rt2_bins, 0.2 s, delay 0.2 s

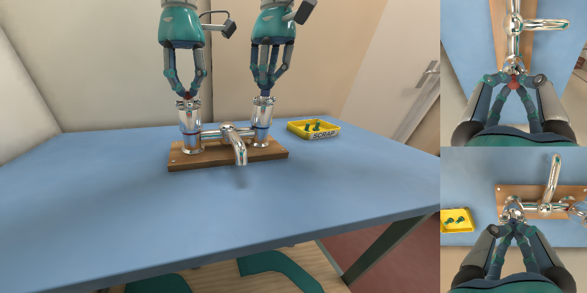R 502 -194 177, 0 -1 -100, 71 71 0, 1, tips 0 -7 124, 6 0 124, 0 7 124, -6 0 124. L 504 -17 168, 0 1 -100, -72 -70 0, 16, tips 0 14 123, 14 0 123, 0 -15 123, -15 0 123. Base. Camera 166 -18 218, 85 -17 -50, -20 -98 0

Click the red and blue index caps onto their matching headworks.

0 128 128 126 128 127 128 255 128 134 125 120 128 122 128 120 122 136 128 122 128 128 124 128 128 128 255 128 126 125 126 128 124 128 130 124 130 128 125 128 128 128
